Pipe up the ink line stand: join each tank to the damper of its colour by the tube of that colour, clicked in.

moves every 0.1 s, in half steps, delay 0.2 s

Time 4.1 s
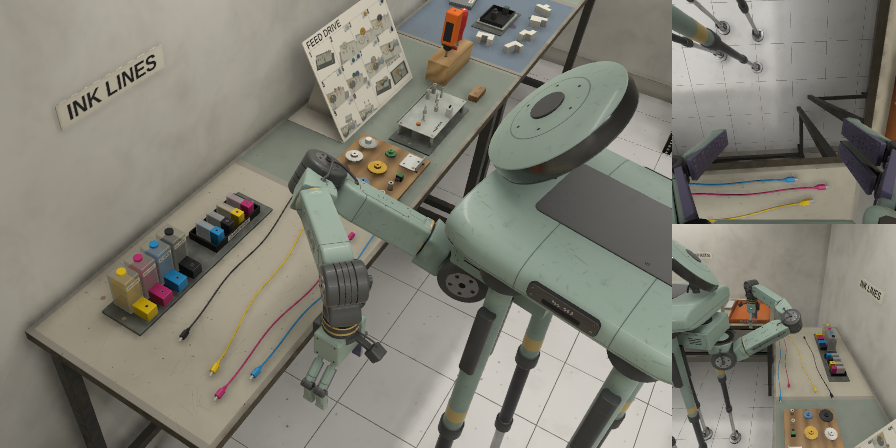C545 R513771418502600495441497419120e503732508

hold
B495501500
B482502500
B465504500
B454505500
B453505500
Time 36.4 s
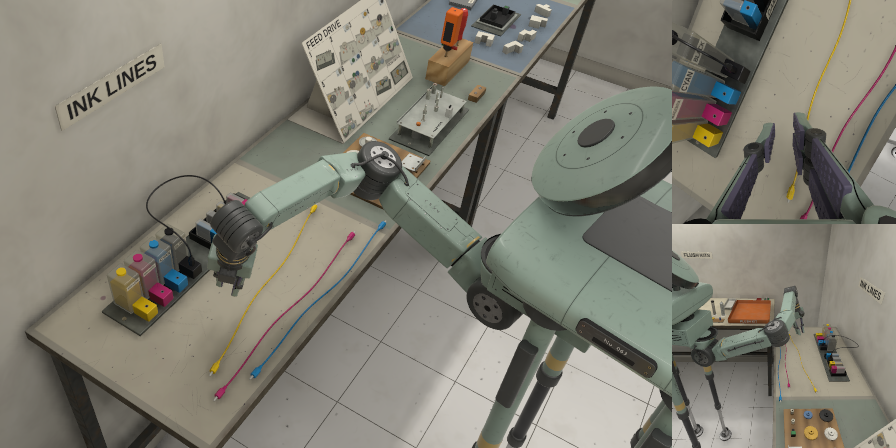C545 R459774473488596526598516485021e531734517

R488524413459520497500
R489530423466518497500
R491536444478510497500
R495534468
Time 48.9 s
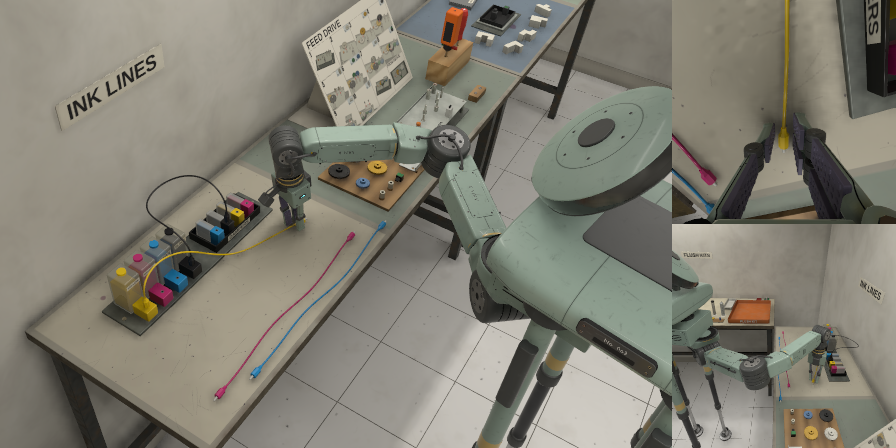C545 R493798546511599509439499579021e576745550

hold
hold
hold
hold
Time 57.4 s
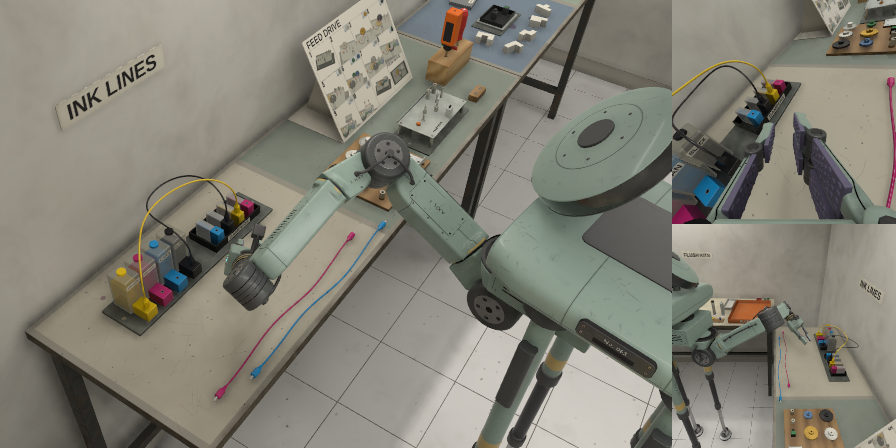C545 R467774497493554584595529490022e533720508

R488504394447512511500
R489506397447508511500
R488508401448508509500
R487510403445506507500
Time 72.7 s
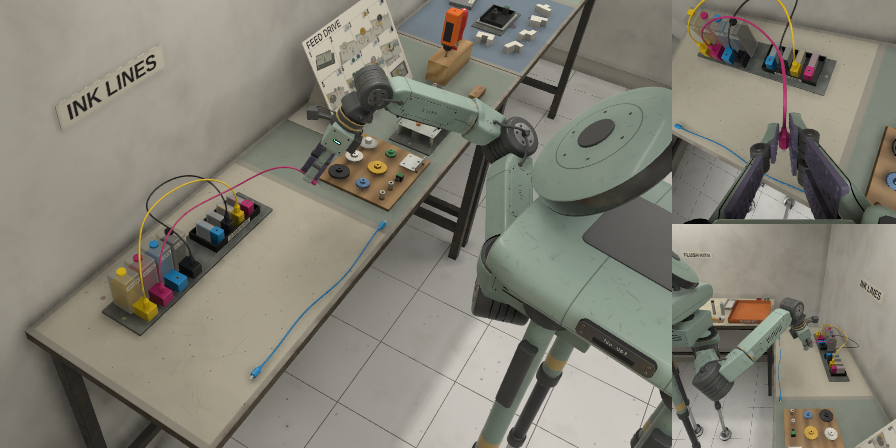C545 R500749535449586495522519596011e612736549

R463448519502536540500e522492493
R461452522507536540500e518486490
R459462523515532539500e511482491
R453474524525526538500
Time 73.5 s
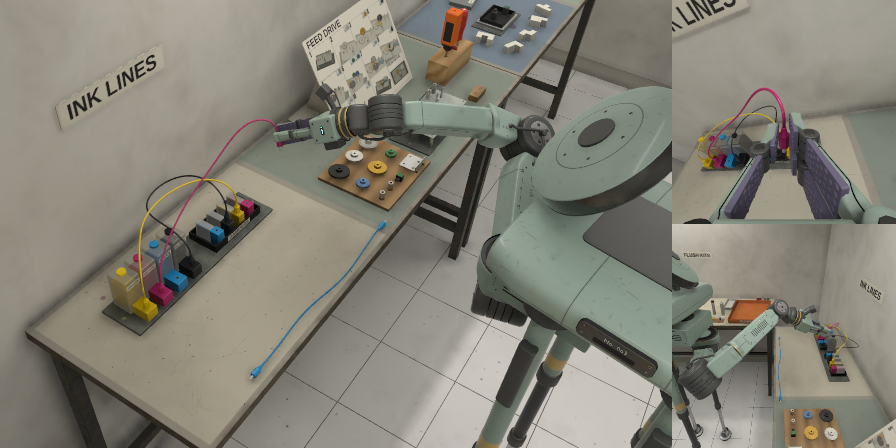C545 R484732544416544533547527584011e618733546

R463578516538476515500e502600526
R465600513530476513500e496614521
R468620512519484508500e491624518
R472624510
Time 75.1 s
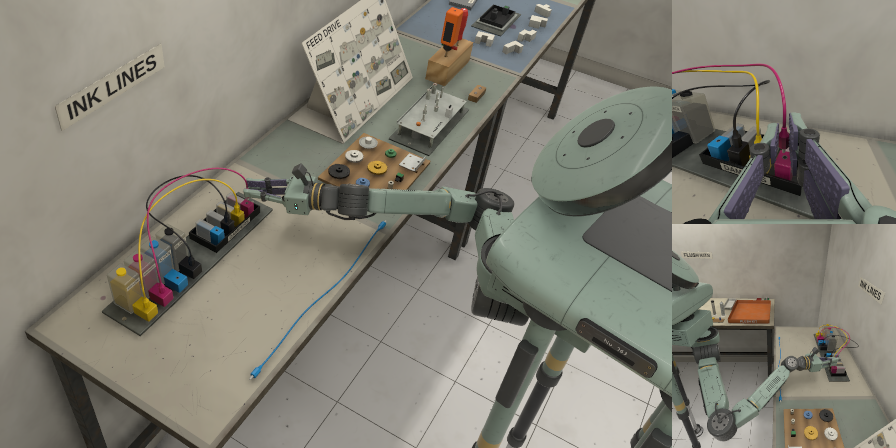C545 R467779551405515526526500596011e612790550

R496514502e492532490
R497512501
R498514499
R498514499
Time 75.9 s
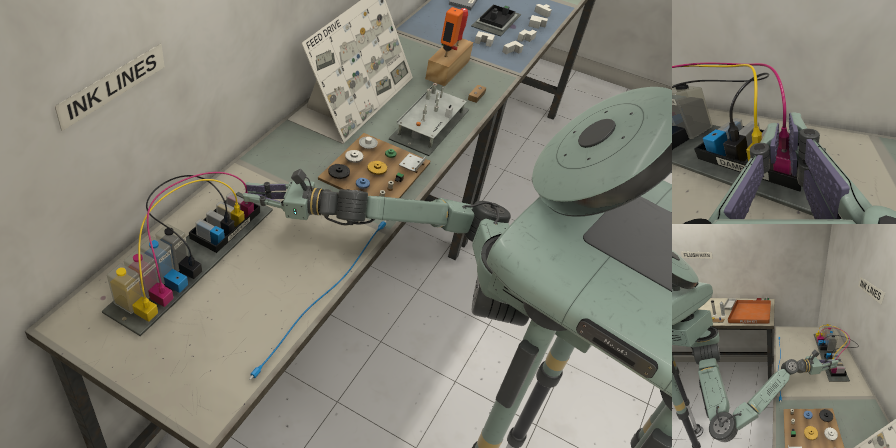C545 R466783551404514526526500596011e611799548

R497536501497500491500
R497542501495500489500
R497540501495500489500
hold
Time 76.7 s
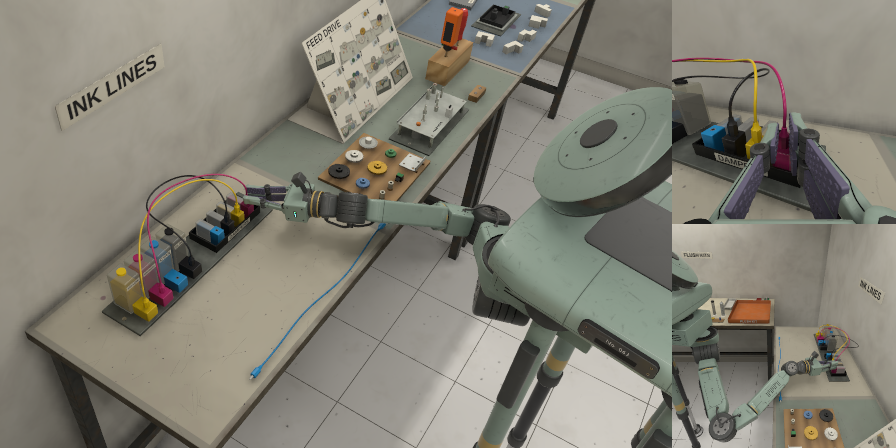C545 R466785551404513526526499596011e611800547

R500498500497500498500e501484506
R500496500
hold
hold
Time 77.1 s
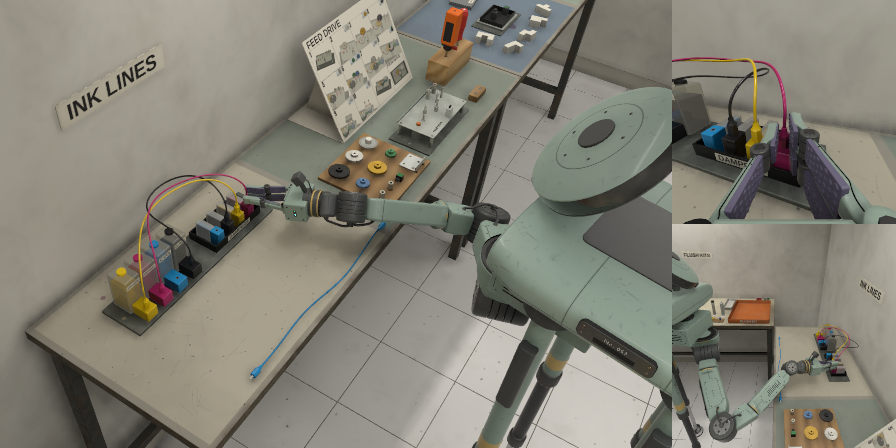C545 R466785551405514526526499596011e611799548

R500498500500500500510
R504498498
R519486493499500502500
R535476487494496501500
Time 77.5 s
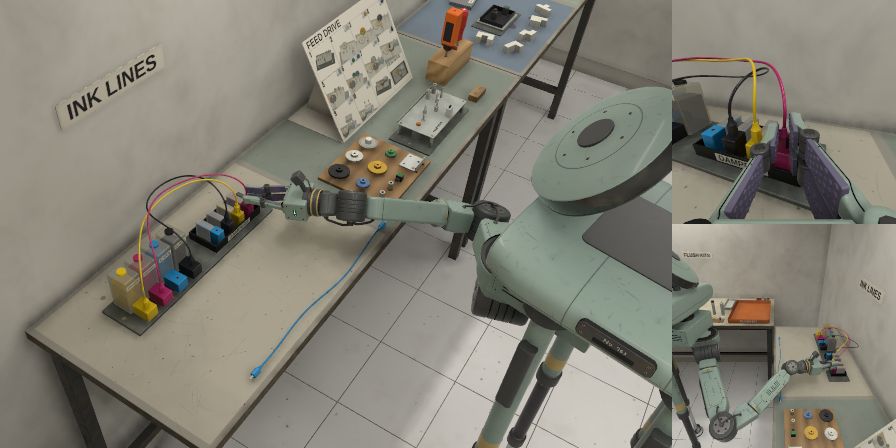C545 R466785551405515526526500596011e611798548

R540468483484484502500
R534464477473472501500e561402514
R524466478465466503500e558372514
R517470478459466504500
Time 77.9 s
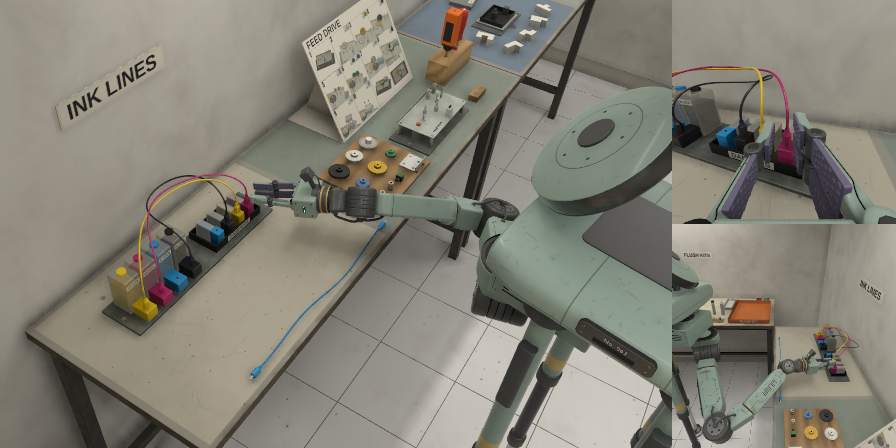C545 R472780549403516521522505597021e617794548

R512476482463472505500
R508482488472482506500
R506484492478486505500
R506484492478486505500
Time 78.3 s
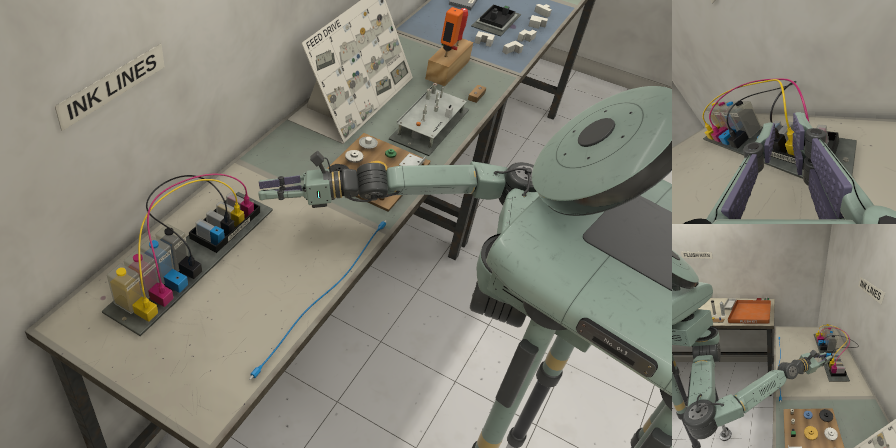C545 R476774544401515495500530595021e627766550

R507478486471484505500e470382476
R508476474458482506500e483456489
R508474467450482507500e491492499
R507472464447484508500e495506504
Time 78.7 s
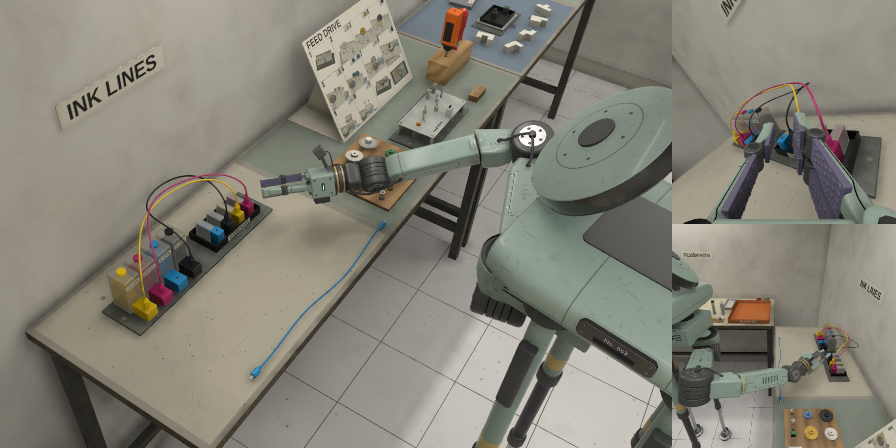C545 R477770542402509483489546588021e623736546

R506472461445488507500e500520507
R506474458446492505500e506532509
R504476454446496502500e517546511
R502478453446500498500e518558512
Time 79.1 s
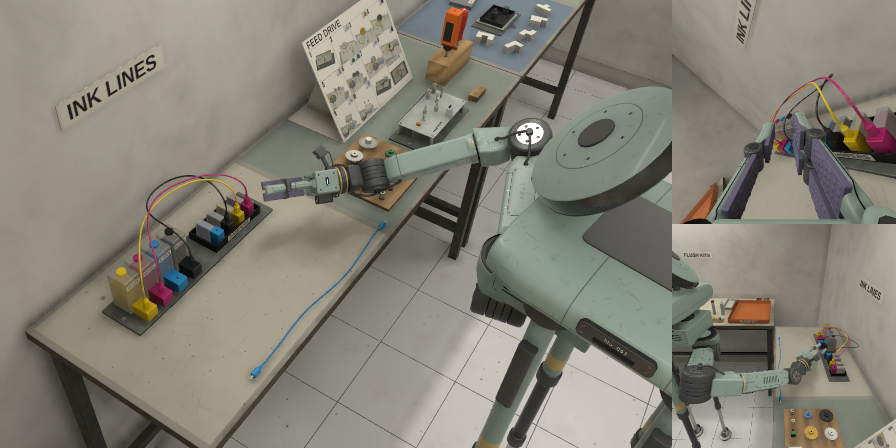C545 R479764535404496471477574563021e622736546

R502480453446506495500e521572512
R501484451447508494500e513556509
R500486445449508490500e493496500
R499490447452510485500
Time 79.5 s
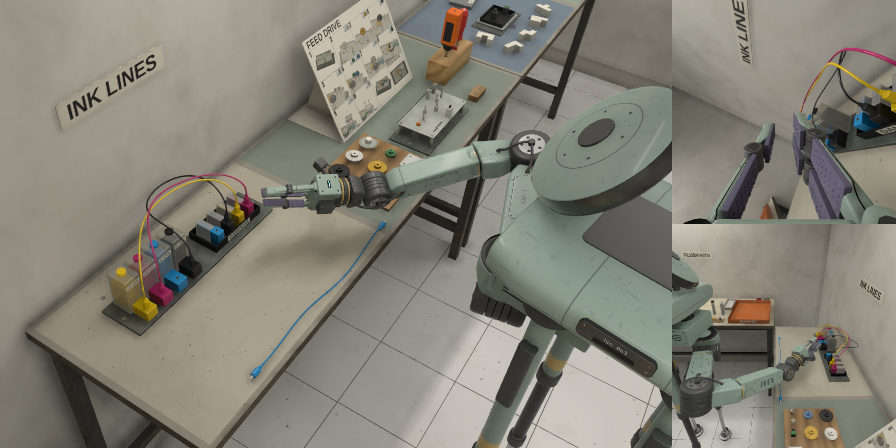C545 R479760525404485475478593531021e625747548

R498492446453514481500e467398481
R497496443453516476500e463400476
R496500440454518472500e458408472
R496504440458518470500e459414468
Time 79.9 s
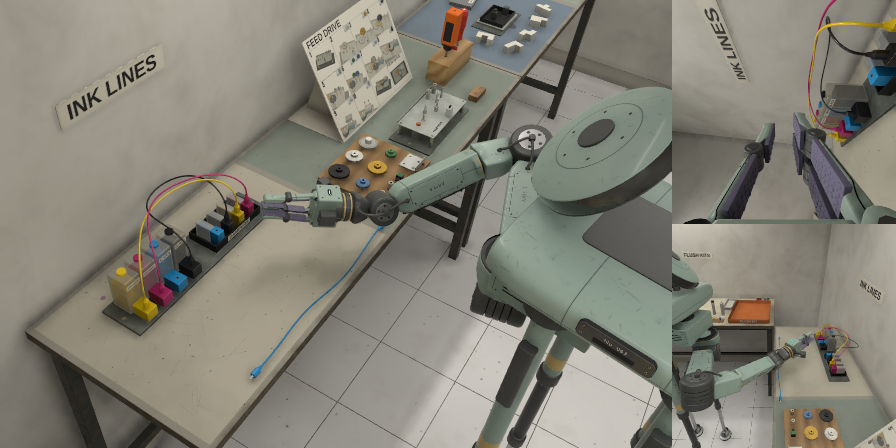C545 R479757514402488488488599498021e622738547

R496508437460518466500e454410460
R494508441465516465500e457432467
R496510440468514465500e461464484
R500514438470514461500e454486496
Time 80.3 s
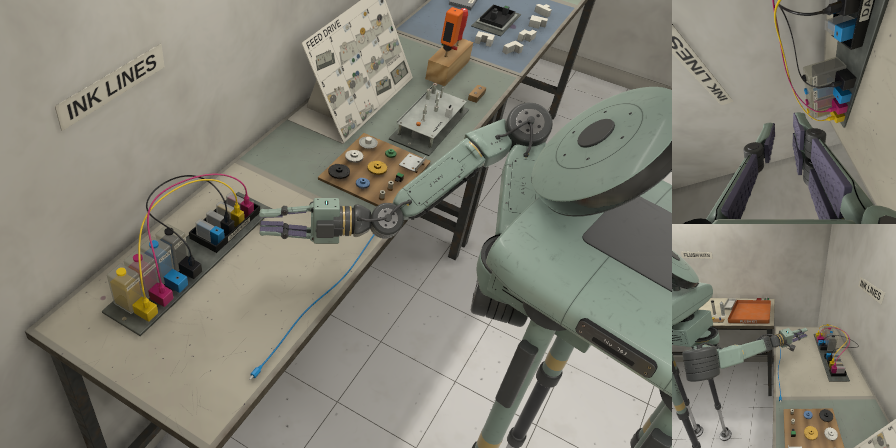C545 R478757501400507501506595468021e613719540

R499518432472512455500e442492500
R497520431474510452500e428492500
R497522428476508449500e417494498
R499524430479506448500e407500496
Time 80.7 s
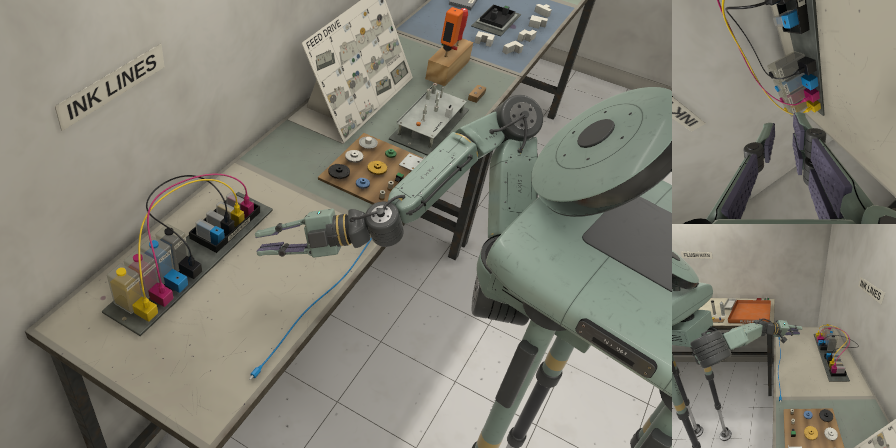C545 R478760488406534507526582448021e604714538

R500526428480502446500e397514497
R500528431484498444500e384530498
R500528435489496445500e376544495
R500528435490492446500e372556487
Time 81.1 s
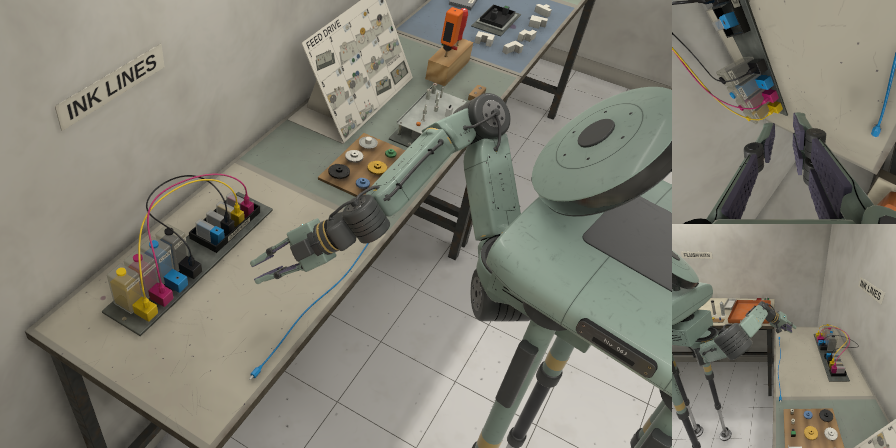C545 R477764473425566503549559436021e584715538

R499530437492490447500e371564477
R499532440495486446500e373570467
R500536438496484447500e374576455
R500546435496484455500e391568447
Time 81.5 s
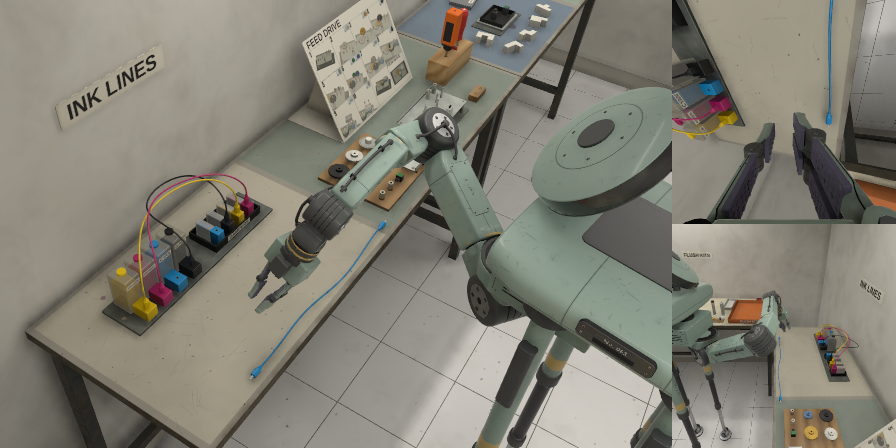C545 R477770460456589494570530436021e559725535

R498554434498486463500e412552444
R499552451500490478500e448532463
R500542471e476516482
R499522490e496508499
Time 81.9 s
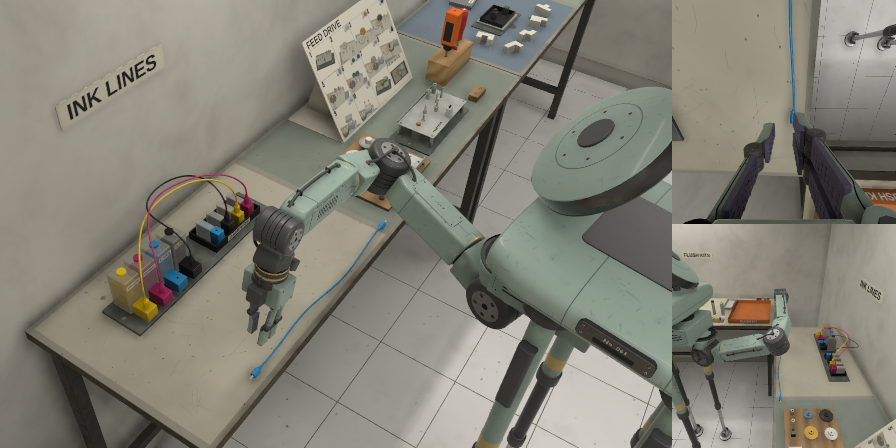C545 R477779447489599488583503444021e536739525

hold
hold
R500500500
R500504500
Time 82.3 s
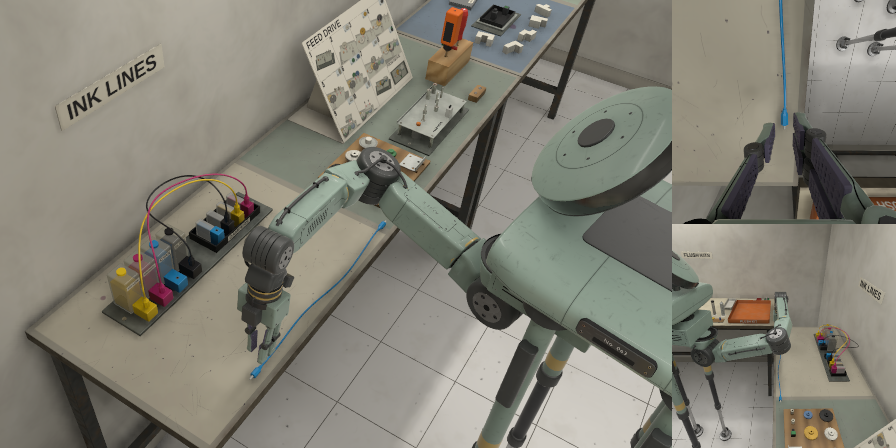C545 R477784443492599488584500446021e533741523

R501524498500502500500
R501544498
R500558500
R500556500e501526510
R502544501e501514506
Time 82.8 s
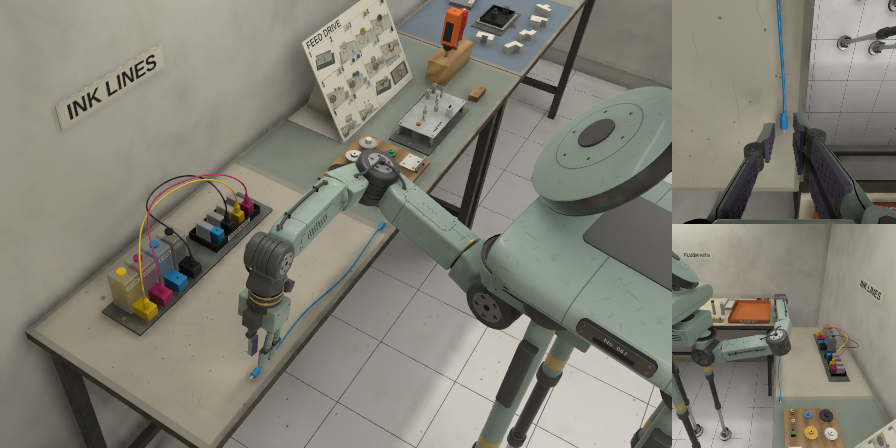C545 R477789443492599488584500445021e532744523

R500524500
R500510500
hold
R500502500500500500479
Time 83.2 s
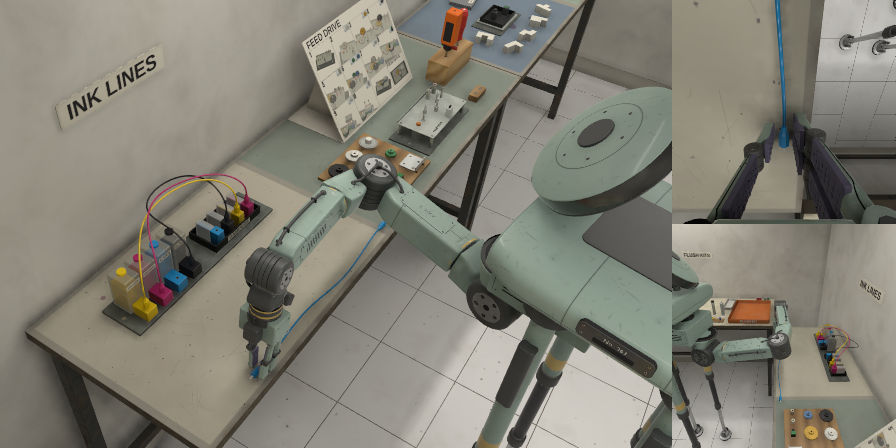C545 R477798443492599488584500445021e532747524

hold
hold
hold
hold
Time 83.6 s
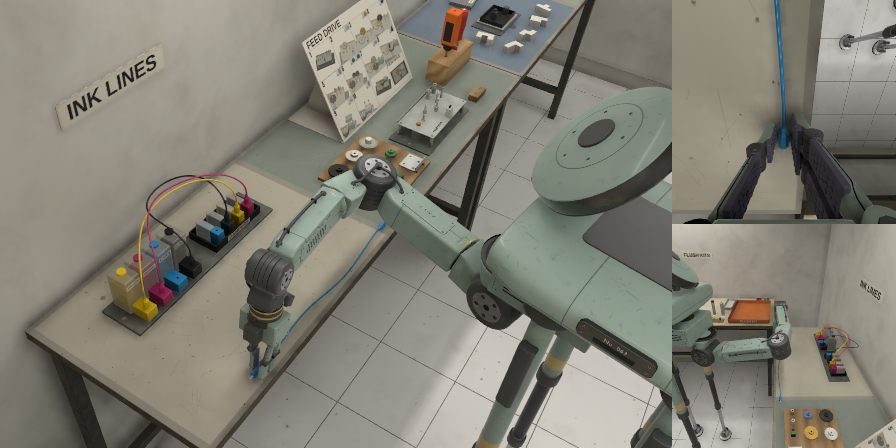C545 R477798443492599488584500445014e532747524

hold
hold
hold
hold
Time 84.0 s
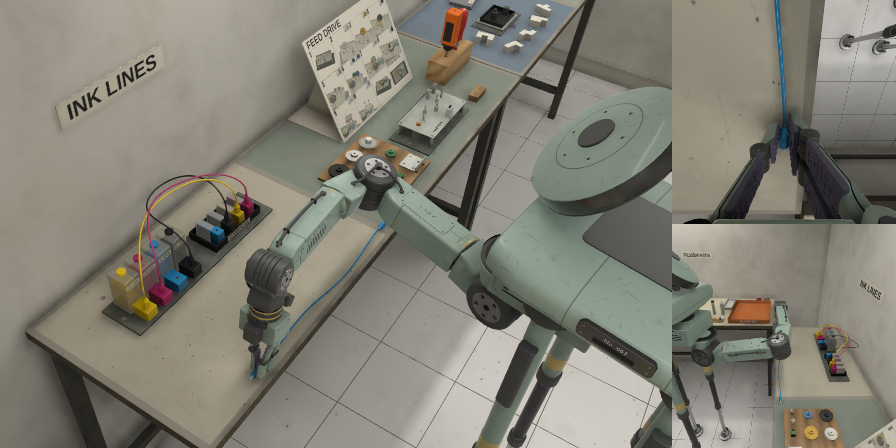C545 R477798443492599488583500445011e532747524

hold
R497478505
R492456512504498501500
R485440523517488504500
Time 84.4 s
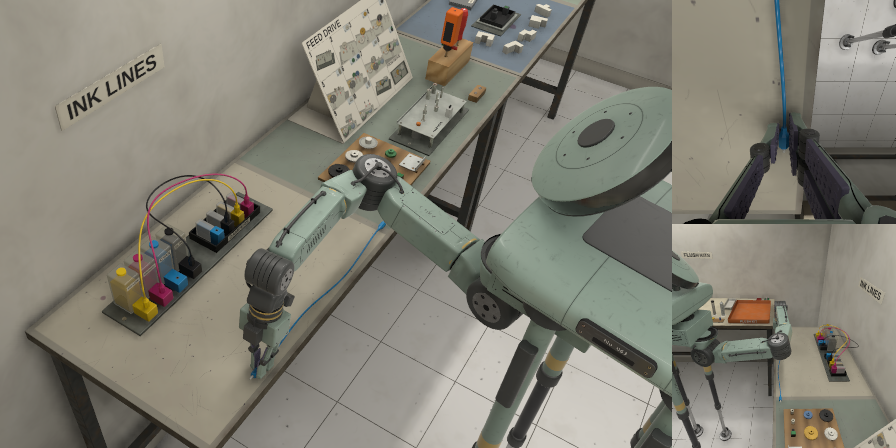C545 R477798443492599488584500445011e532747524

R475442534530478505500
R469450540538472508500e492438461
R467460543542470509500
R465468546544470510500
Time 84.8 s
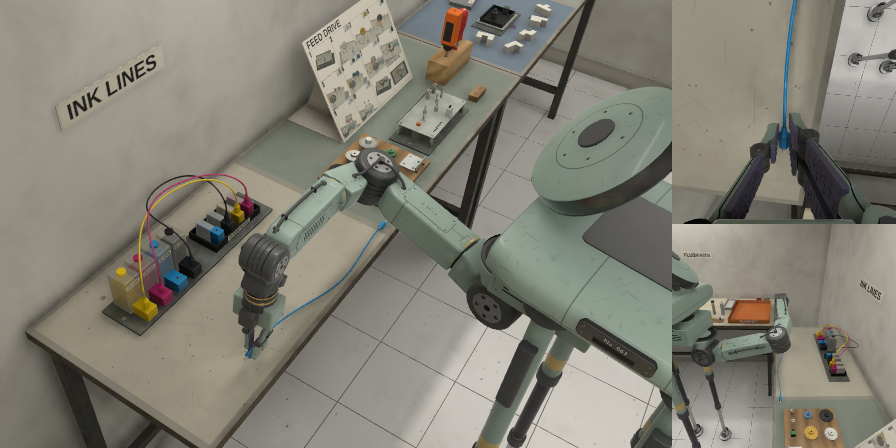C545 R473787448490600501589509455011e532741521

R463472550546468511500
R460476550544468510500
R460480550544470510500e504466479
R456484552544470510500e503476485
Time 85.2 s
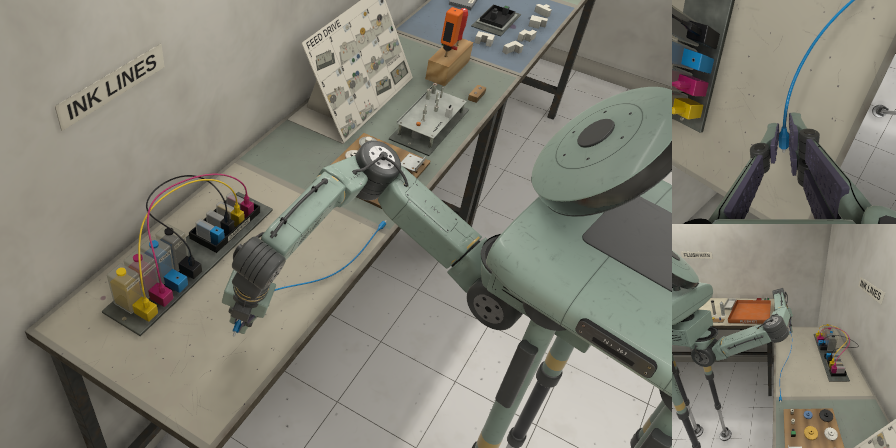C545 R466780458480594528595526481011e531731514

R457486551544468510500e498498496
R456488552544468510500e501502503
R457492551544468510500e505496503
R458494546544468510500e503506509
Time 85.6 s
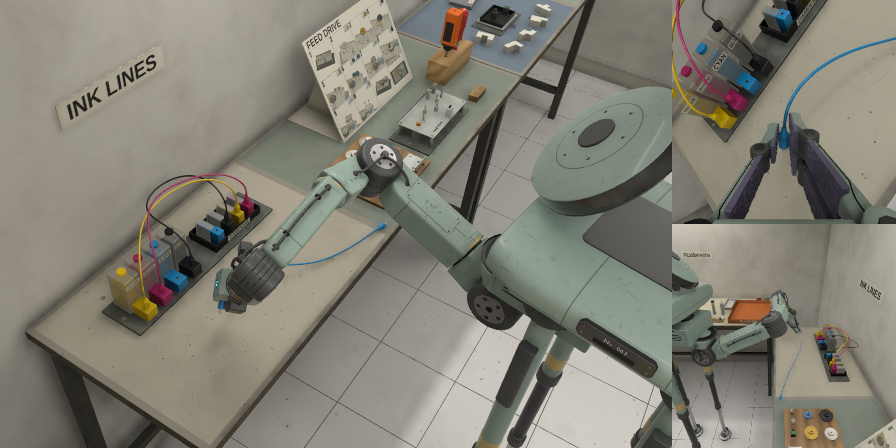C545 R457777469466580549594533512011e531727511

R460498543544468510500e502516516
R461502541542468509500e502526523
R462504540544468510500e506522523
R464504536541468510500e507526526
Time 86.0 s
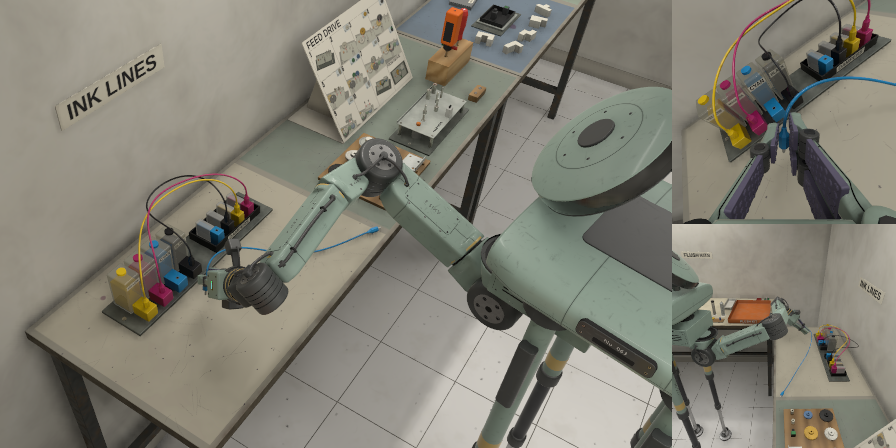C545 R448776478449559562586530542011e531728513

R465506532544468510500e510524528
R469508530544468510500e511530531
R471510522541468510500e515526532
R471514522539470509500e514534533
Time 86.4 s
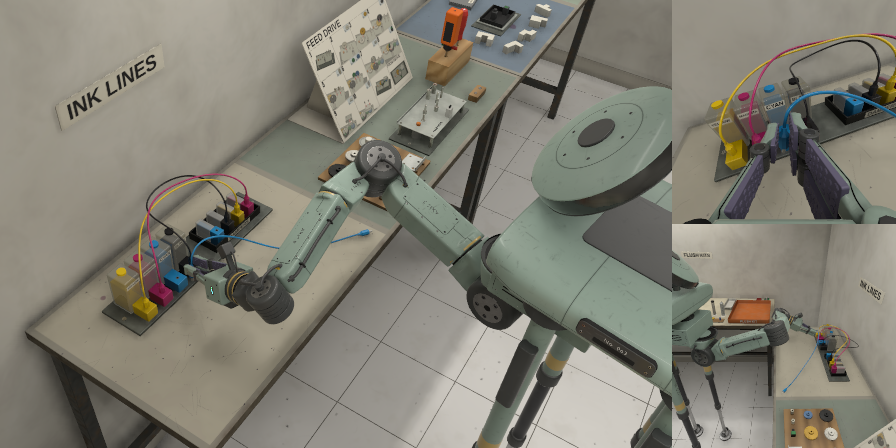C545 R441777486431536563572518568011e533733519

R472516520533476508500e511530527
R475524520521484504500
R478524515509492504500
R486516510
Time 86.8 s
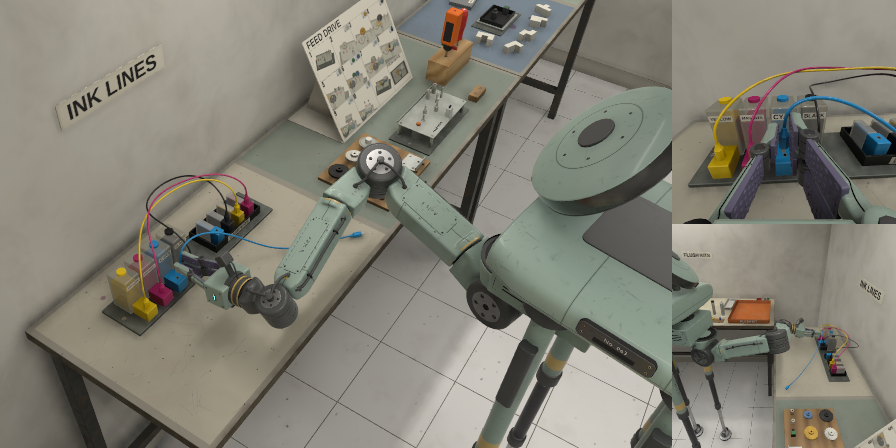C545 R435780490418516556556501583011e535739525

R495508504500500500500
hold
hold
hold
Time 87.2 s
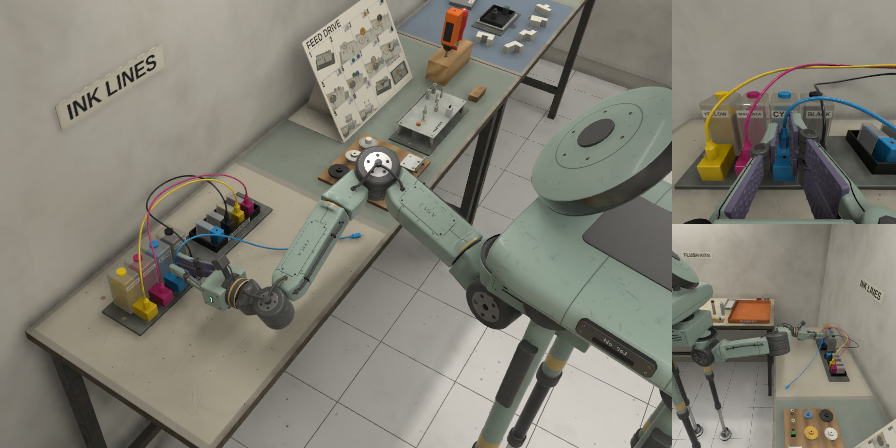C545 R433783492417514554555500584011e535742525

hold
R500506500501500498500
R499512502
R496514502
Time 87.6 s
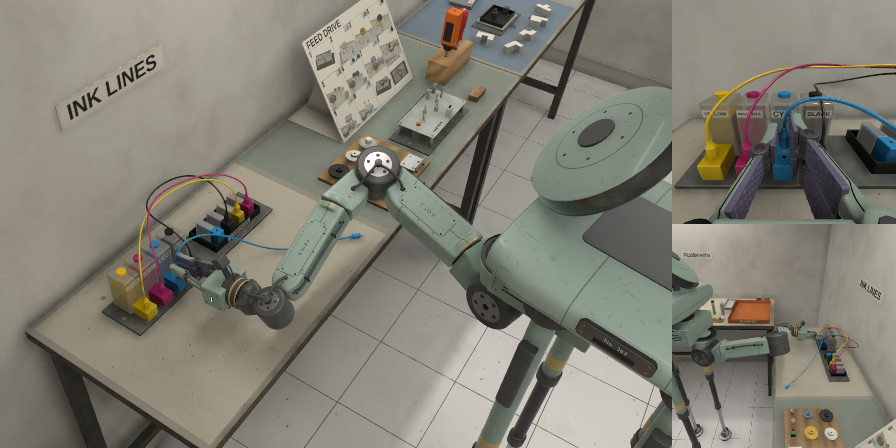C545 R433783492417514554555500584011e535742525

R496512502
R497512501
R500514500
R500514500
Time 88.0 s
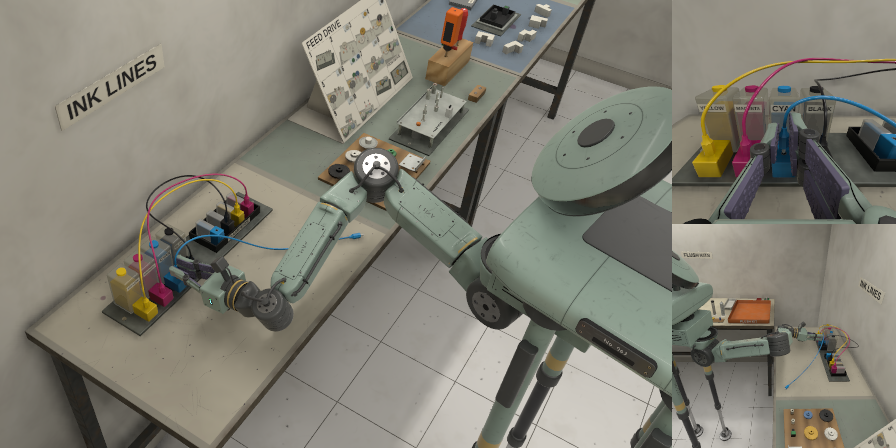C545 R432785492417515554555499584011e534743525

R500518500
R500524500499500497500
R498526499499500494500
R497532501496500492500
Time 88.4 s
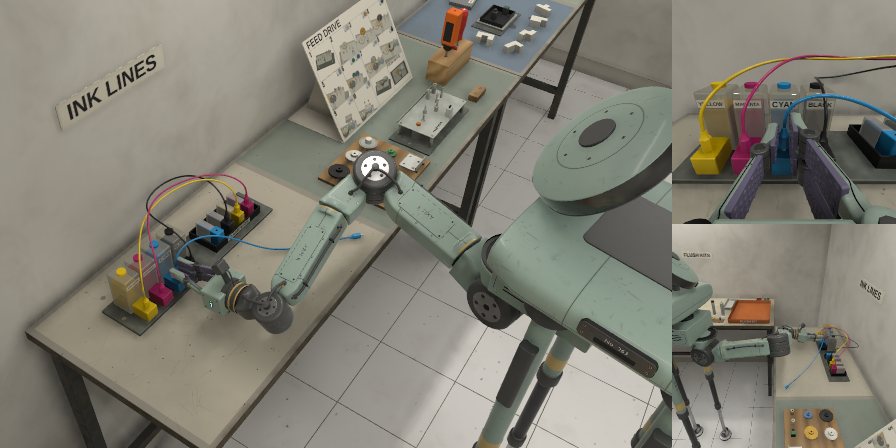C545 R432787492417513555555500583011e534744525

R497536501
R499540502494498491500
R497540501
hold
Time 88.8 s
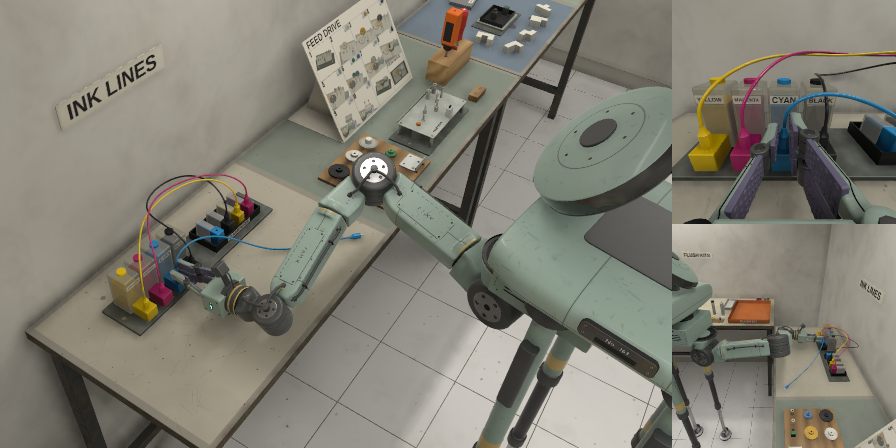C545 R432788492418514555555499583011e533746525

hold
R497530501
R497520501496500492500
R499508502498500496500
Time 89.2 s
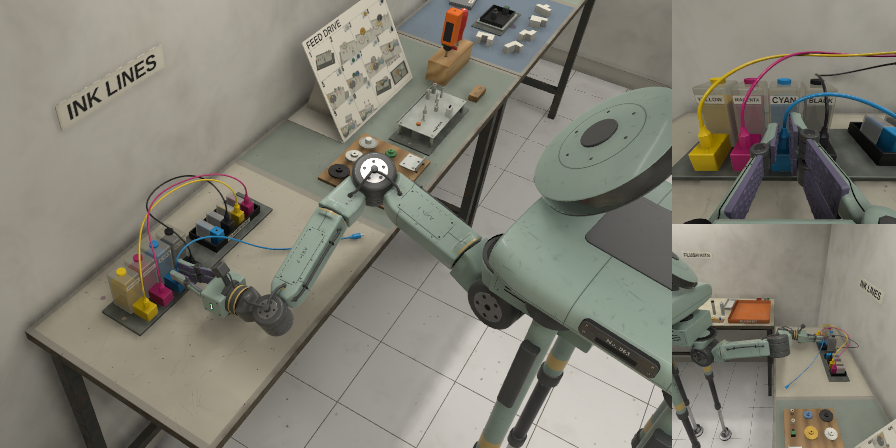C545 R432788492417513555555499583011e533746525

R500498500498500499500
R500496500
hold
hold
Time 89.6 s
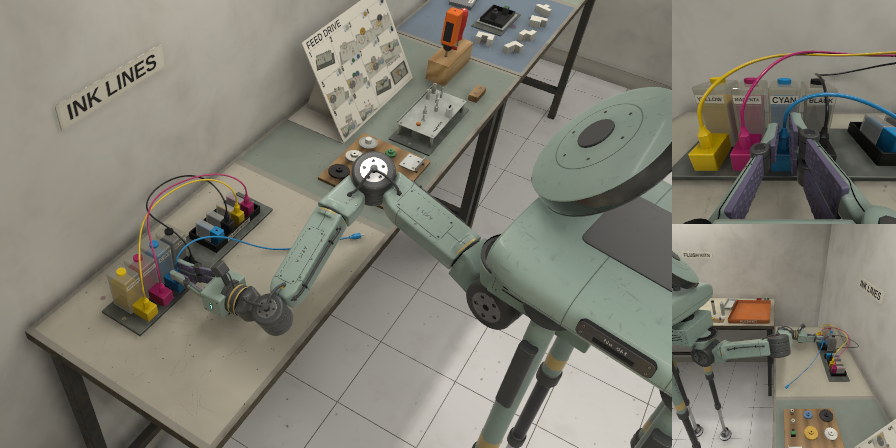C545 R432788492417514555555499583011e534746525

R500498500500500500510
R502498497
R518492488499498502500
R536484478498494503500e514480507
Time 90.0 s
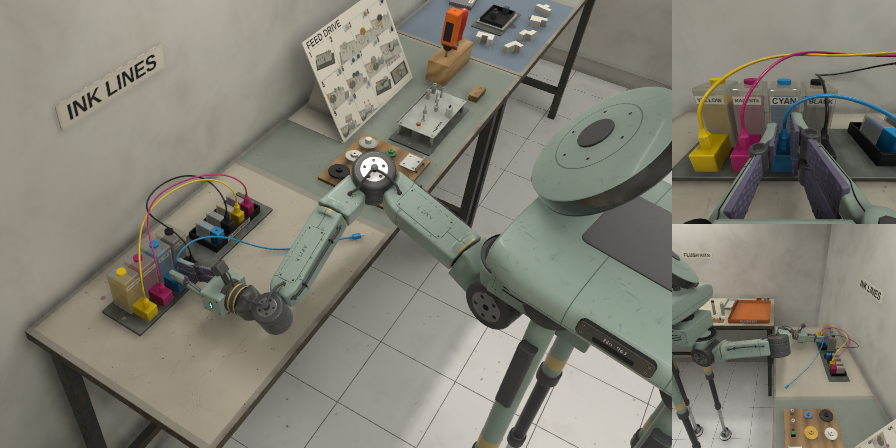C545 R432788492418515555555499583016e534745525

R542474480490482508500
R538470487483468515500
R532470492479458517500
R528474494479452517500
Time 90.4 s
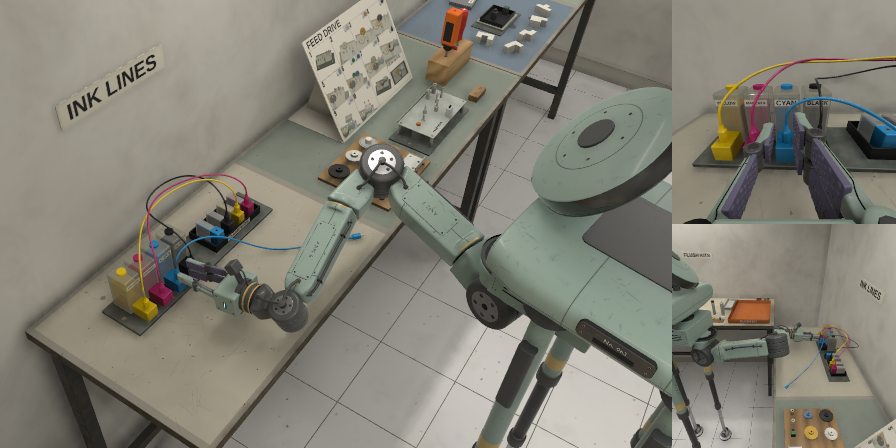C545 R439784488412514546547505588021e537742528

R528474497480448516500
R532474502482448512500
R537472505487446508500
R542472509491444506500
